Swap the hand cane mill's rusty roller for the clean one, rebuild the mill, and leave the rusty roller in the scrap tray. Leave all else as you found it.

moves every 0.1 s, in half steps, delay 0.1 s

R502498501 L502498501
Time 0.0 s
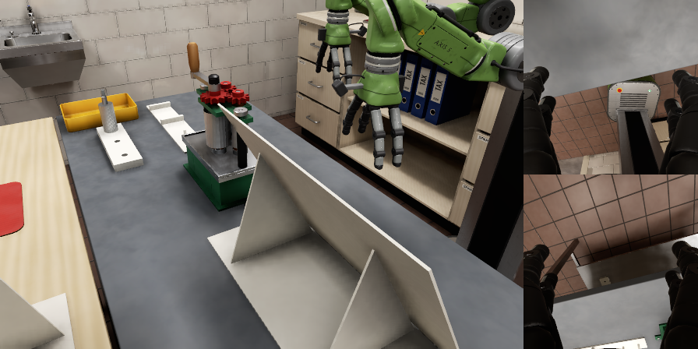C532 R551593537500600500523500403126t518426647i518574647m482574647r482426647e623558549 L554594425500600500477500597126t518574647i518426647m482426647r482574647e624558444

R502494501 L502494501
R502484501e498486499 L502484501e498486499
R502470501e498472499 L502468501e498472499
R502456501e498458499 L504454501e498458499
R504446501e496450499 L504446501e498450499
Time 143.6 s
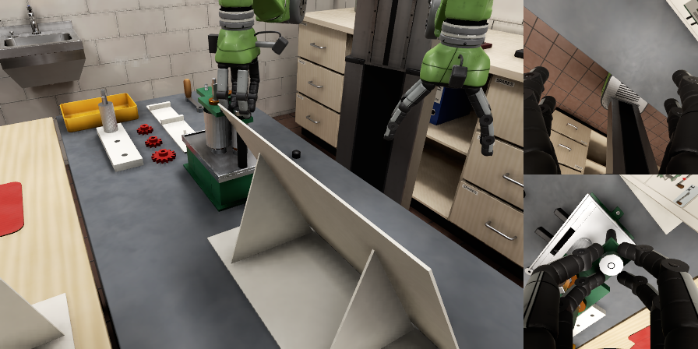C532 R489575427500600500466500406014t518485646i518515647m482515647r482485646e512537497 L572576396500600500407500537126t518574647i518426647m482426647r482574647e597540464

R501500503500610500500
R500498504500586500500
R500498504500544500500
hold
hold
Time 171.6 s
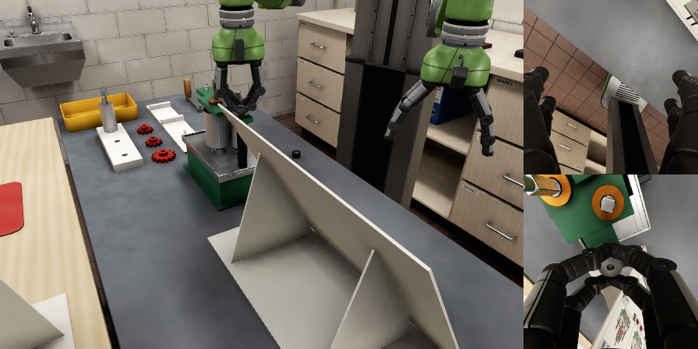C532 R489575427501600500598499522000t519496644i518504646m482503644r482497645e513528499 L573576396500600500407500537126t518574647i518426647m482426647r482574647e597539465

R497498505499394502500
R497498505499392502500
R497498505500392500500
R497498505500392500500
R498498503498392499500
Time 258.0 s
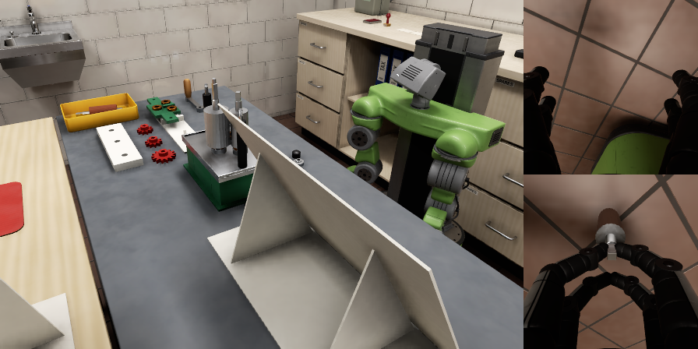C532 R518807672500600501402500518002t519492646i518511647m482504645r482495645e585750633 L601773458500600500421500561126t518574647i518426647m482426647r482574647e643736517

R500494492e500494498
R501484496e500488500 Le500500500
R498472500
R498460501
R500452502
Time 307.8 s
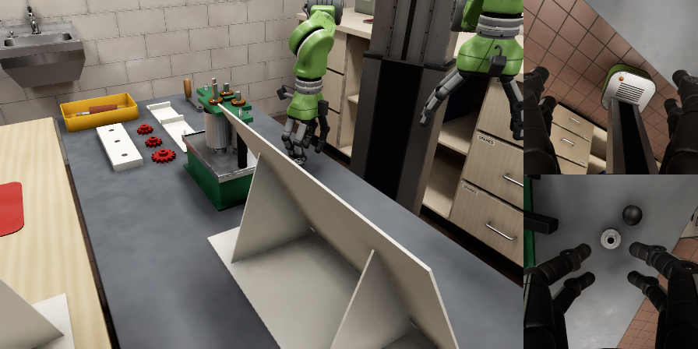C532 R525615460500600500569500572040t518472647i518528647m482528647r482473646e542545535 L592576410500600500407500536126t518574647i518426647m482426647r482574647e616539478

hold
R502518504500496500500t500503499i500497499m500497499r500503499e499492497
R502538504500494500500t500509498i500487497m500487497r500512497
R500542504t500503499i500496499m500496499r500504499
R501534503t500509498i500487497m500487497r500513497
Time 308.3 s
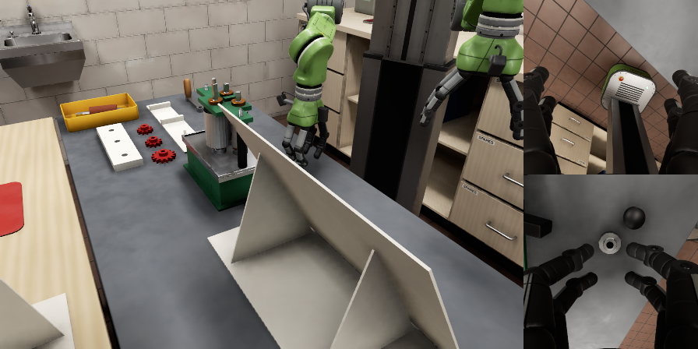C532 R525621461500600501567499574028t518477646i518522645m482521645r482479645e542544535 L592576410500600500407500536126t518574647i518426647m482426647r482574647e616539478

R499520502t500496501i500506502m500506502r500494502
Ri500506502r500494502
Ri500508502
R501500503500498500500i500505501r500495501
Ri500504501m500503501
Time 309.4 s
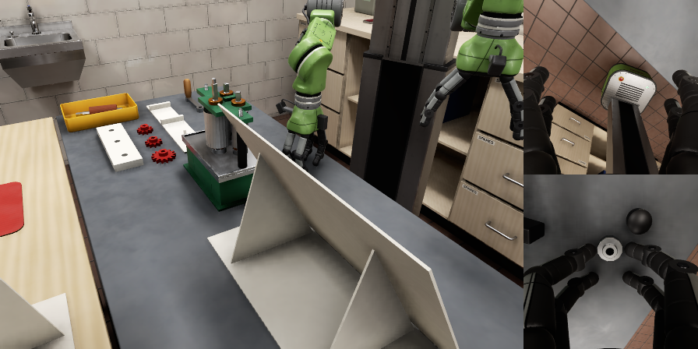C532 R525624460500600500567500575028t518478646i518522647m482521646r482478646e542546534 L592576410500600500407500536126t518574647i518426647m482426647r482574647e616539478

Rt500504500i500495500m500495500r500504500
Rt500504500i500495500m500495500r500504500
Rt500499500i500500499m500495500r500504500
Ri500500499m500495500r500504500
Rm500495500r500504500
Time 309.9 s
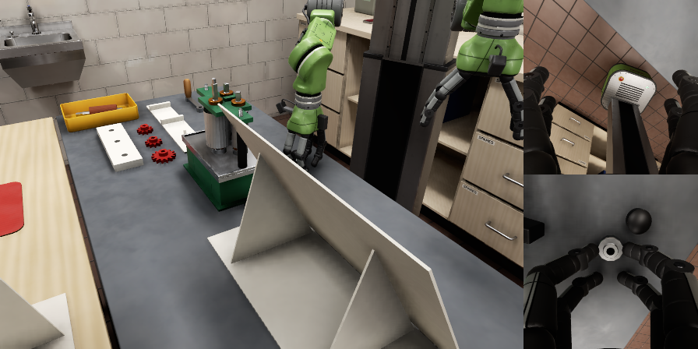C532 R525624460500600501567500575025t518480647i518521646m482514646r482484646e542546534 L592576410500600500407500536126t518574647i518426647m482426647r482574647e616539478

Rm500495500r500504500
Ri500501500m500495500r500504500
Rm500495500r500504500
Rm500496500r500504500
Rm500496500r500504500
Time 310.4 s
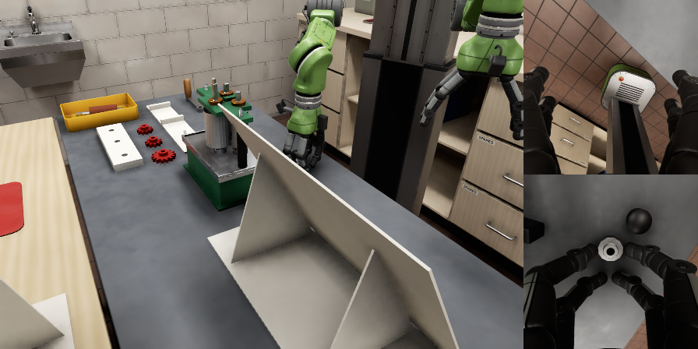C532 R525624460500600500567500575026t518480646i518521646m482508646r482489646e542546534 L592576410500600500407500536126t518574647i518426647m482426647r482574647e616539478

Rr500504500
Rr500504500
Rr500504500
Rt500501500i500499500r500501500
Rt500506498i500492498m500492496r500508496
Rt500511496i500485495m500485492r500514493
Rt500513495i500482493m500481490r500518490
Ri500484494r500517492
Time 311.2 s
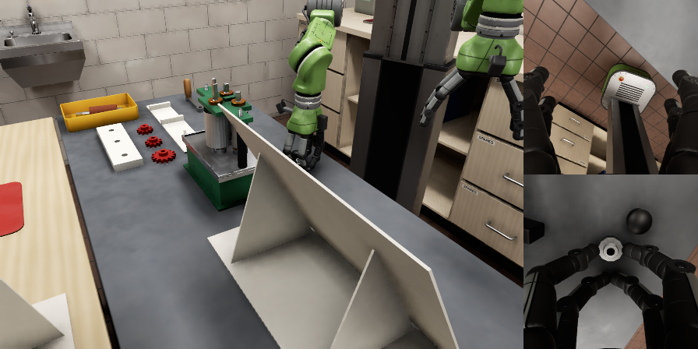C532 R525624460500600500567500575022t518481646i518519646m482505646r482493646e542546534 L592576410500600500407500536126t518574647i518426647m482426647r482574647e616539478

hold
Rt500511496
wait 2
R501490503
R500478504500502500500
R494458506498508499500
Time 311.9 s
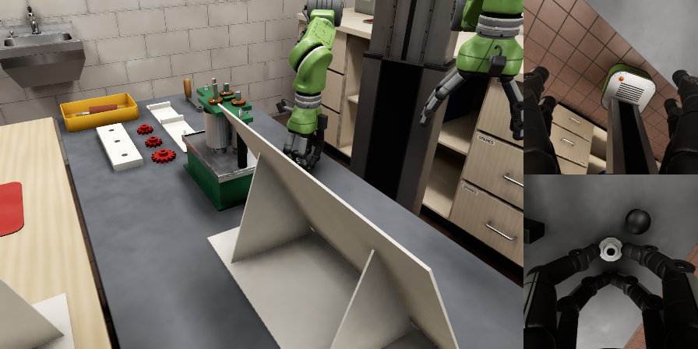C532 R525623460500600501567500575021t518482646i518519645m482504646r482493646e542546534 L592576410500600500407500536126t518574647i518426647m482426647r482574647e616539478

R488444514500520500500
R468438528500538500500
R446440545500554500500
R433442556500564500500
R428446560502566501500
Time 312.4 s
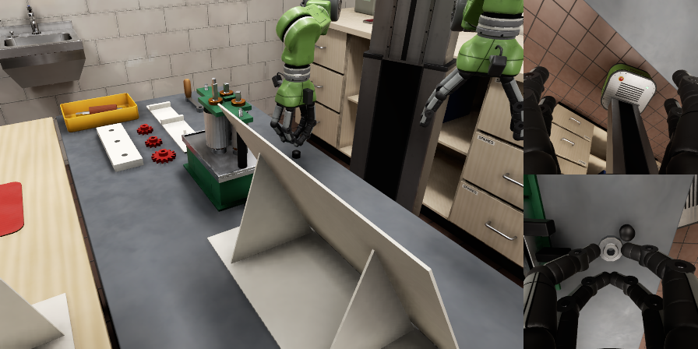C532 R517609467500600499586500550021t518482646i518519645m482504646r482493646e541543540 L592576410500600501407500536126t518574647i518426647m482426647r482574647e616539478

R426456561502566501500
R422468559503564499500
R415482550503564499500
R404494542502566501500
R398500536502566501500e461496487
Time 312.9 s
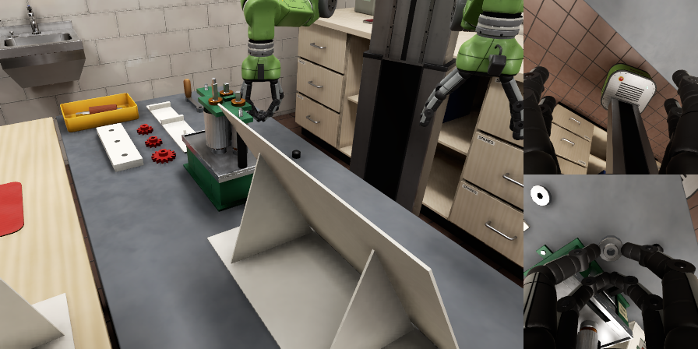C532 R494600482500600499599500487021t518482646i518519645m482504646r482493646e536543547 L592576410500600500407500536126t518574647i518426647m482426647r482574647e616539478

R396502532502564501500e456492484
R397504531502564501500
R399510532502566501500
R399510532501566503500
R401512531499564502500
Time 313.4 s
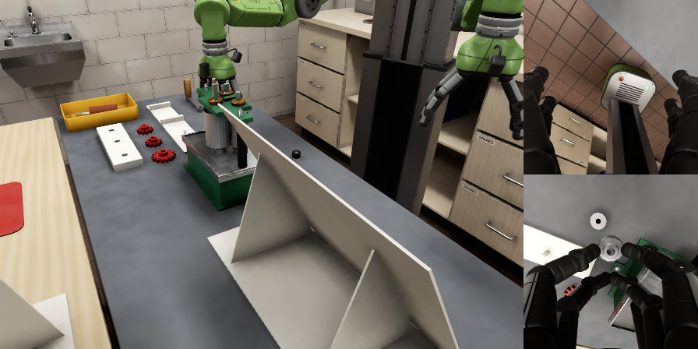C532 R469602489501600500578499438021t518482646i518519645m482504646r482493646e525542543 L592576410500600500407500536126t518574647i518426647m482426647r482574647e616539478

R401514531499564502500
R400514530501564503500
R400514530501564503500
R405512528501562503500
R422510524499552502500
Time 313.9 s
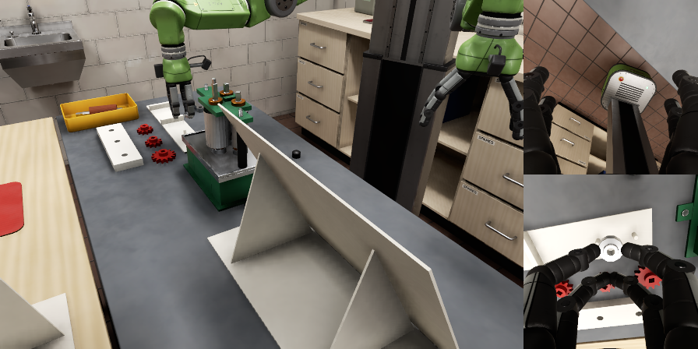C532 R440607498501600501525500403021t518482646i518519645m482504646r482493646e504539539 L592576410500600500407500536126t518574647i518426647m482426647r482574647e616539478

R443506518498538503500
R471502511498520503500
hold
hold
hold
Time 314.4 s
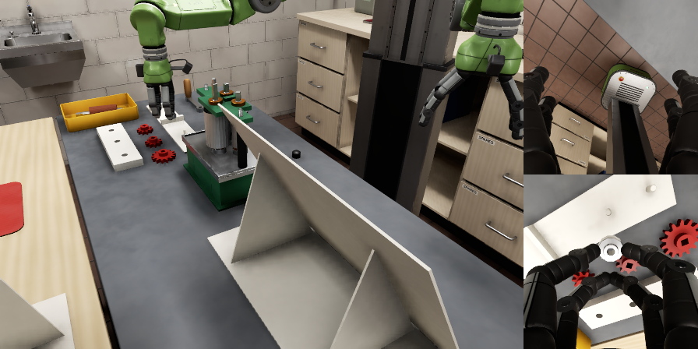C532 R432608500500600500508500400021t518482646i518519645m482504646r482493646e498537538 L592575410500600500407500536126t518574647i518426647m482426647r482574647e616539479

hold
hold
hold
R503498499
R503498499
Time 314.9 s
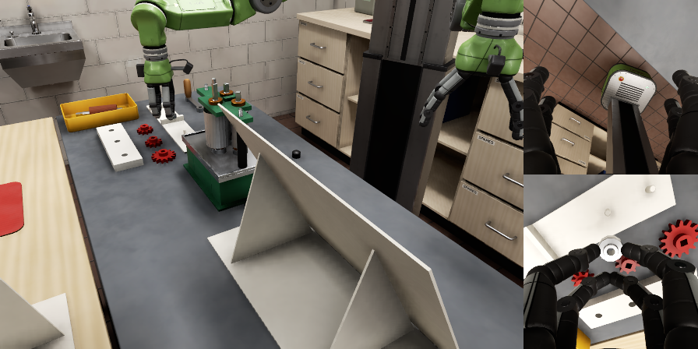C532 R432608500500600500508500400021t518482646i518519645m482504646r482493646e499537539 L592576410500600500407500536126t518574647i518426647m482426647r482574647e616539478

hold
hold
R496502523502490501500
R491508548502478501500
R487512571500468500500
R483516585500462500500
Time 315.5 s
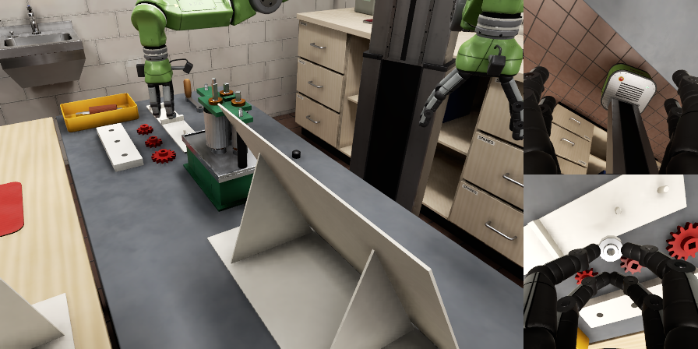C532 R431609504499600500515501401021t518482646i518519645m482504646r482493646e499538540 L592576410500600500407500536126t518574647i518426647m482426647r482574647e616539478

R480520587500460500500e493502535
R483524578500462500500e490500529
R490526550500472500500e492502518
R498526524502482501500e494504506
R500520507502492501500
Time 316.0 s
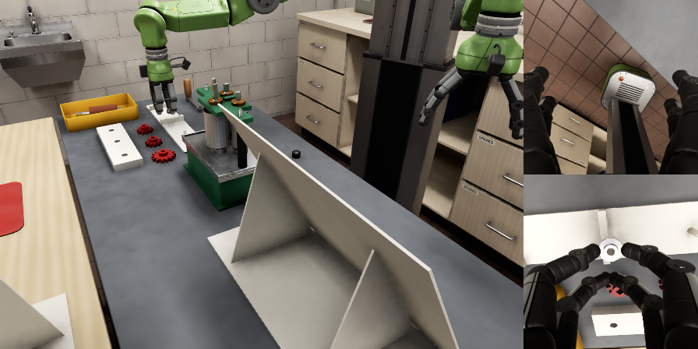C532 R426615523500600499546500411021t518482646i518519645m482504646r482493646e498539549 L592575410500600500407500536126t518574647i518426647m482426647r482574647e616539478

R503516502
R503508499
hold
R502498501
hold
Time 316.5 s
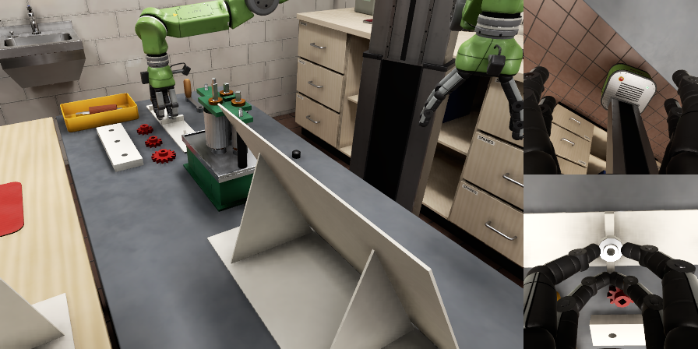C532 R426619524500600500550500413021t518482646i518519645m482504646r482493646e497540549 L592576410500600500407500536126t518574647i518426647m482426647r482574647e616539478

Rt500508497i500488496m500487494r500513494
Rt500503499i500496499m500495498r500504498
Rt500499500i500501500m500501500r500499500
Rt500499500i500501500m500501500r500499500
Rt500498500i500502500m500502500r500499500
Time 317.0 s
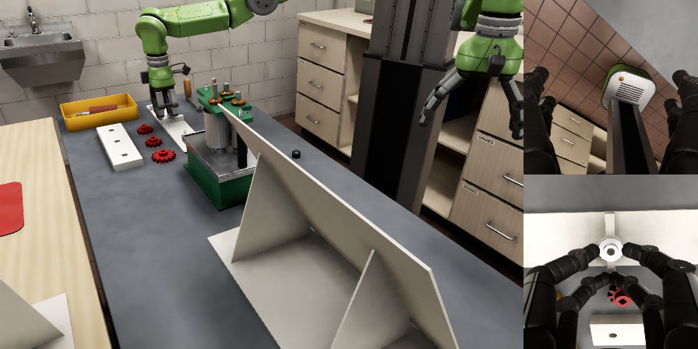C532 R426619524500600500549500413023t518481646i518520646m482505646r482492646e497540549 L592576410500600500407500536126t518574647i518426647m482426647r482574647e616539478

Rt500498500i500502500m500502500r500498500
Rt500494500i500506500m500507500r500493500
Rt500492500i500508500m500517500r500485500
Rt500495500i500506500m500522500r500485500
Ri500502500m500515500
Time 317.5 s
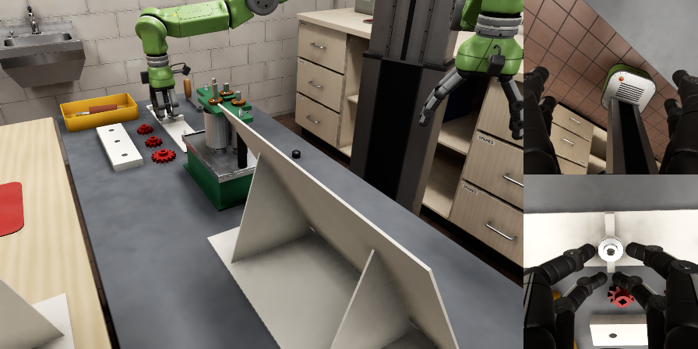C532 R426619524500600500549500413034t518475646i518526646m482511646r482485646e497540549 L592576410500600500407500536126t518574647i518426647m482426647r482574647e616539478

Rt500502501i500498501m500507501
hold
hold
hold
hold
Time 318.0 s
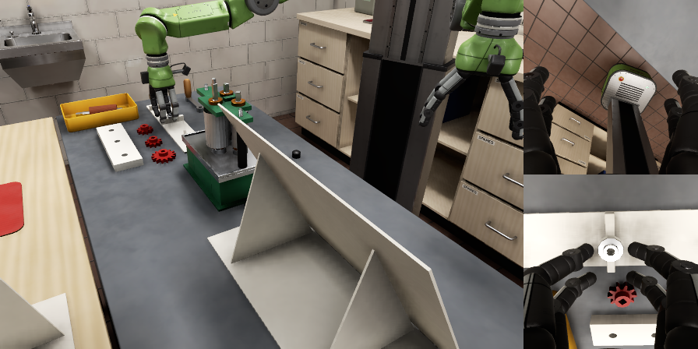C532 R426619524500600500549500413035t518475647i518526647m482526647r482474646e497540549 L592576410500600500407500536126t518574647i518426647m482426647r482574647e616539478

hold
hold
hold
R503498502
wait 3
R503502502500502500500
R503506502
R502504501500502500500
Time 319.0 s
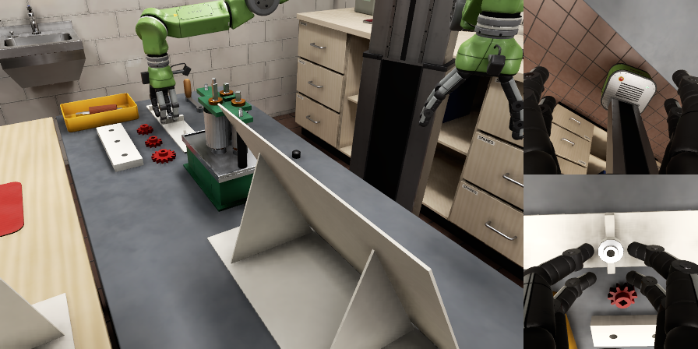C532 R426619524500600500549500413035t518475647i518526647m482526647r482474646e498540549 L592576410500600500407500536126t518574647i518426647m482426647r482574647e616539478

hold
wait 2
Rt500506500i500494500m500494500r500504501
Rr500504501
Rt500506500m500494500r500505500
Rt500506500i500494500m500494500r500506500
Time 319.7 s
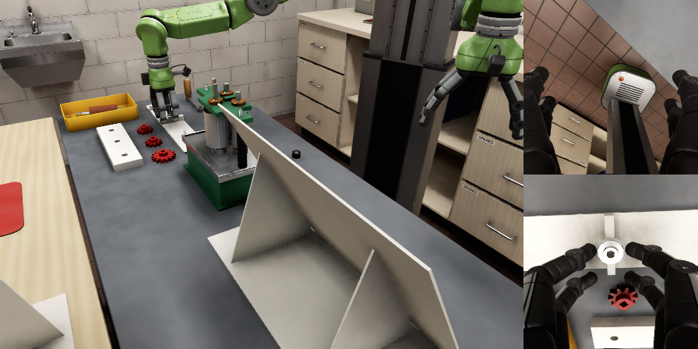C532 R426620524500600500548500412026t518480647i518521647m482521647r482477647e497540549 L592576410500600500407500536126t518574647i518426647m482426647r482574647e616539478

Rt500501500i500494500m500494500r500506500
Ri500499500m500494500r500506500
Rm500494499r500506499
Ri500500499m500494499r500506499
Rm500494500r500506500
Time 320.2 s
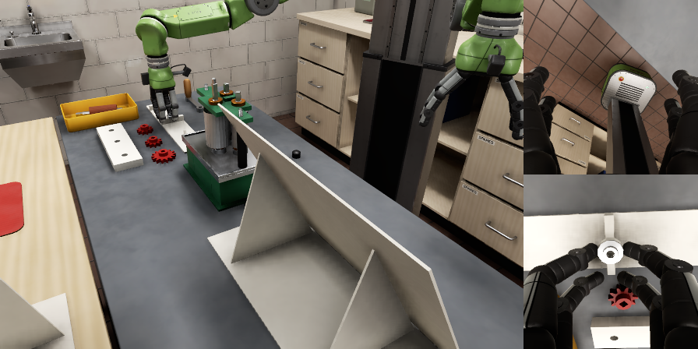C532 R426620524500600500548500412024t518480647i518520647m482513647r482485647e497540549 L592576410500600500407500536126t518574647i518426647m482426647r482574647e616539478

Rr500505500
Rm500501500r500505500
Rr500505500
Rt500505498i500494498m500494498r500504498
Rt500510497i500487496m500486495r500510495
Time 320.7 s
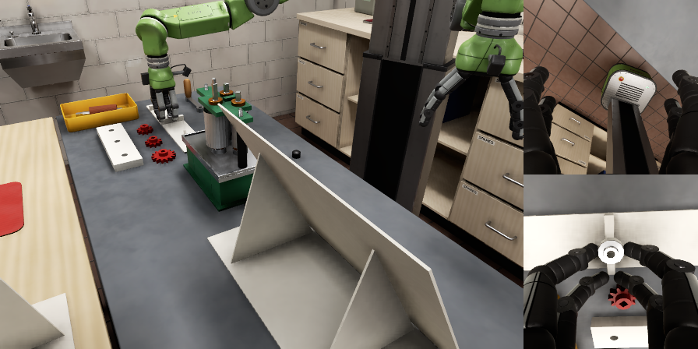C532 R426620524500600500548500412024t518480647i518521647m482511647r482490647e497540549 L592576410500600500407500536126t518574647i518426647m482426647r482574647e616539478

Rt500514495i500481493m500480492r500516492
Rt500514495i500480492m500481491r500516492
Rm500485493r500515492
hold
hold
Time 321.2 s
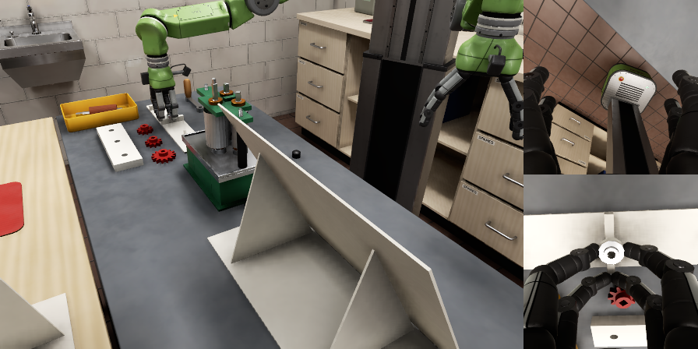C532 R426619524500600500548500412020t518483647i518519646m482507646r482493645e497540549 L592576410500600500407500536126t518574647i518426647m482426647r482574647e616539478

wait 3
R503490502
R505478499500502500500
R509462477500516500500
R517456450500532500500t500510496i500484494m500487493r500510495
R522458422500542500500t500509496i500486495m500489494r500509496
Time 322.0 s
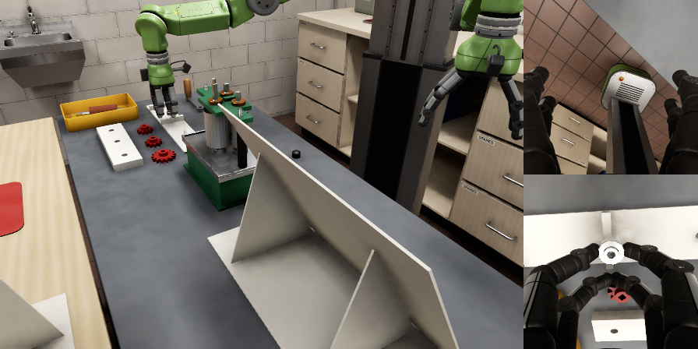C532 R427616522500600500544500410020t518483647i518519646m482506646r482495644e499540549 L591575410500600500407500536126t518574647i518426647m482426647r482574647e616539479

R526466407500546500500t500510496i500484494m500487494r500510495
R524474415500540500500t500512495i500482493m500486493r500513494
R519482435498530499500t500513495i500481493m500485492
R510488467498516499500
hold
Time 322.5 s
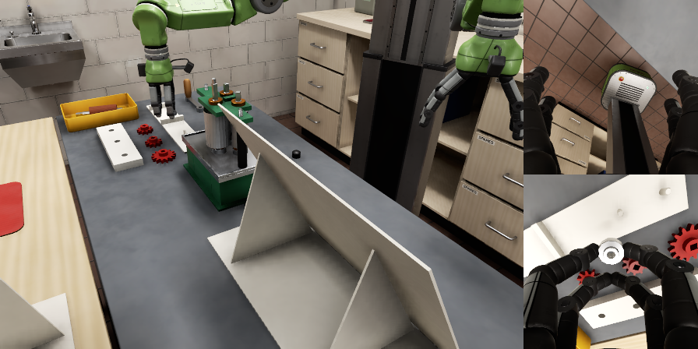C532 R432608501500600500509500400020t518483646i518519646m482506645r482495644e499537539 L592576410500600500407500536126t518574647i518426647m482426647r482574647e616539479

Rt500509497i500487496m500490496r500508497
Rt500505498i500492498m500495498r500504499
R503500502499500502500
R504500500499500509500i500491497
R506502501499500518500
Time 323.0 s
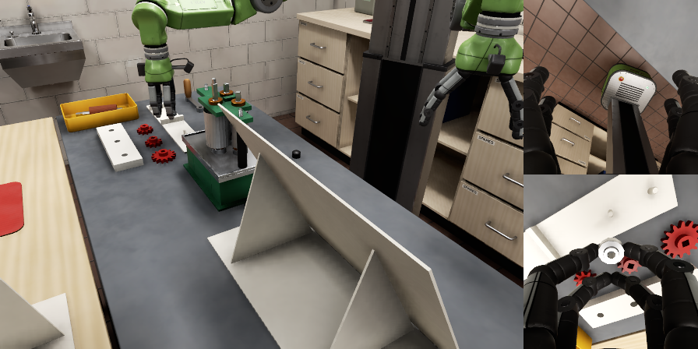C532 R432607501500600500508500400022t518482647i518520647m482506646r482494645e500537539 L592575410500600500407500536126t518574647i518426647m482426647r482574647e616539479

R508504502498500527500
R510504503497500529500
R511502504496500530500
R510504503498500531500
R510506503498500531500t500507498m500493497r500506497
